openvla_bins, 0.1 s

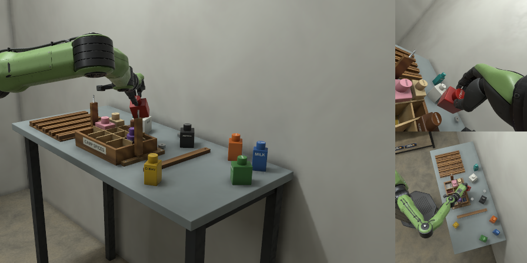R -218 -118 1506, 13 64 76, 1 -76 65, 23, tips 16 27 124, 24 65 126, 7 65 125, -10 43 56. Base. Camera 557, 4 -95 -32

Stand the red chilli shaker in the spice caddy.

121 126 127 121 116 124 21 128 128 128 128 128 128 128 128 128 128 128 128 128 128 128
